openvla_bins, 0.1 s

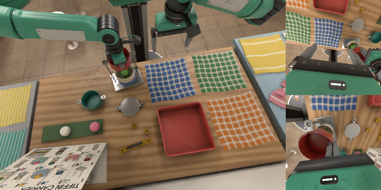R -101 -143 627, 7 35 93, 33 88 -35, 2. L 101 -181 475, 7 35 93, -99 16 1, 110. Base. Camera 763, -6 -36 -93

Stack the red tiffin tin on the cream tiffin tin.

128 129 130 128 128 128 0 128 128 128 128 128 128 255 128 128 128
